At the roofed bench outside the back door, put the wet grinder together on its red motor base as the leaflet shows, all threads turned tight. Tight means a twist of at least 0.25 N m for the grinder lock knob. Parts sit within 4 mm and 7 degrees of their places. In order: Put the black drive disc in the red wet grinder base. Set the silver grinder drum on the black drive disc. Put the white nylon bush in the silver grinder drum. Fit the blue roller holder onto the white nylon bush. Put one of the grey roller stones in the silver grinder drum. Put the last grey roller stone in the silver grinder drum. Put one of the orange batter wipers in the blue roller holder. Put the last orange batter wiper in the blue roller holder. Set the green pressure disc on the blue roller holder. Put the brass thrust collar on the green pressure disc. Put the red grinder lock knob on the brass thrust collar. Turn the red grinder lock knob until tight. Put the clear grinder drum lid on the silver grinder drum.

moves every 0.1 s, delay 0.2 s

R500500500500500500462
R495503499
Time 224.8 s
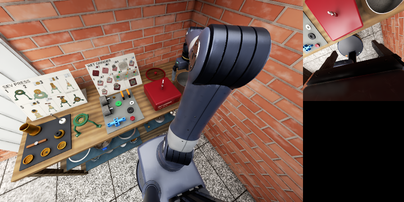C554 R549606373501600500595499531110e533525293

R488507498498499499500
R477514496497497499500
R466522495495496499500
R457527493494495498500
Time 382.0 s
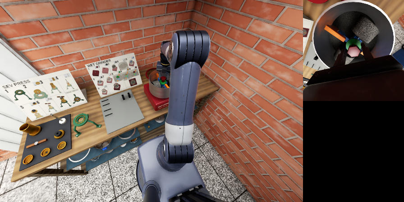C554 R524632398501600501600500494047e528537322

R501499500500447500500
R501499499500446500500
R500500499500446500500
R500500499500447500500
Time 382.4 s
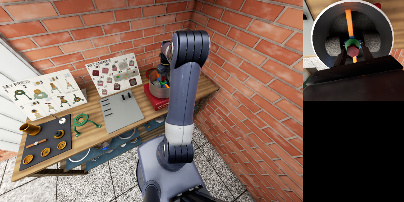C554 R524632398500600501580499560047e528537322

R500499499500447500500
R501499499500446500500
R500499499500446500500
R500500499500447500500
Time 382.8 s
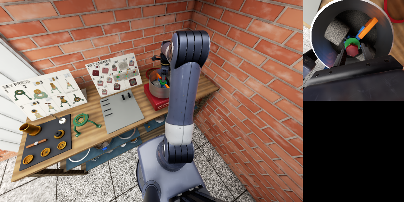C554 R524632398500600500513500599047e528537322

R500499499500450500500
R501499499500468500500
hold
hold
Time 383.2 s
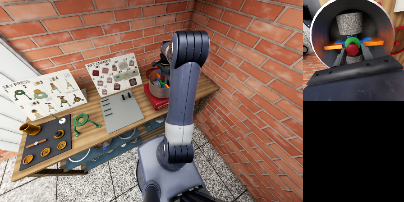C554 R524632398500600500439500579047e528537322

R500500500501500500460
R500500500501500500460
R500499499500500500460
R499499500500500500465
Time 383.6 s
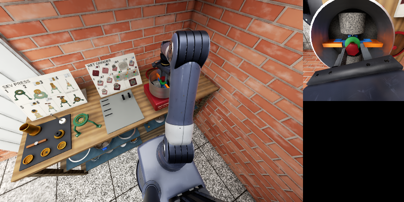C554 R524632398500600500431500572039e528537322

hold
hold
R499499501500523500500
R499499501500545500500
R499499501500553500500
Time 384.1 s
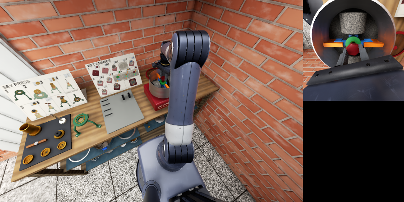C554 R525632398501600500431500572033e527537322

R499499501501554500500
R498499502501554500500
R498499502500554500500
R498499503501555500500
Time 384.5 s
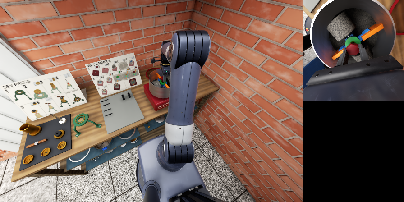C554 R525632398501600500486500599033e528537322

R498499503501553500500
R499499504501540500500
R499499504501526500500
R499499505501520500500
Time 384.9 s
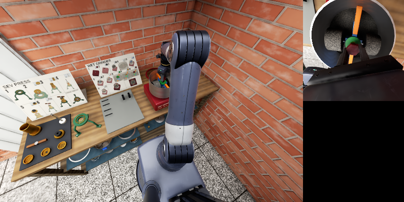C554 R525632397500600500561500579033e528537322

R499499505501519500500
R499499505501519500500
R500499505501521500500
R500499505501533500500
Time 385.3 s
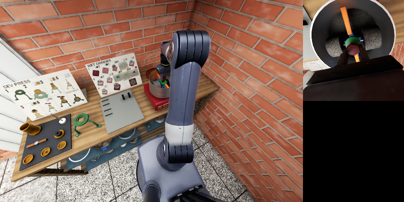C554 R524632397500600500589500546033e528537322

R500499505501546500500
R500499505501553499500
R501499505501555499500
R501499505501555499500
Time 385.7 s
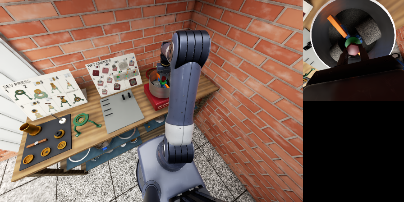C554 R524632397500600500600500500033e528537322

R502499505501555499500
R502499505501555499500
R503499504500555499500
R503499504500555499500
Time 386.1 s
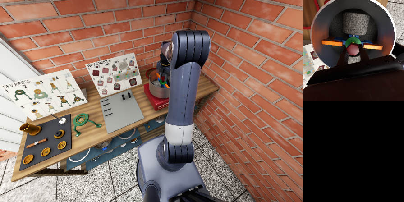C554 R524632397500600500569500428033e528537322

R503499503500554499500
R503499503500554499500
R504499502500555499500
R504499502500555499500
